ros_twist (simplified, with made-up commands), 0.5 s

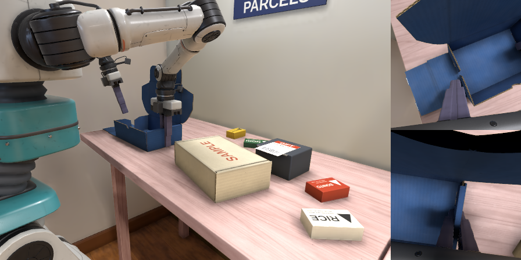R 454 -122 817, 0 1 -100, -21 -98 -1, 9. L 484 141 906, 19 -20 -96, -46 -88 9, 0. Base. Camera -207 -701 1110, 80 54 -27, 56 -83 1

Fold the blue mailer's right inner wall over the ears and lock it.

right_twist: {linear: {x: -0.009, y: -0.044, z: 0.000}, angular: {x: 0.00, y: 0.00, z: 0.00}}
right_gripper: {position: 0.007}
left_twist: {linear: {x: 0.083, y: 0.177, z: -0.102}, angular: {x: 0.27, y: 0.35, z: 0.42}}
left_gripper: {position: 0.000}
cmd_vel: {linear: {x: 0.000, y: 0.000}, angular: {z: 0.000}}
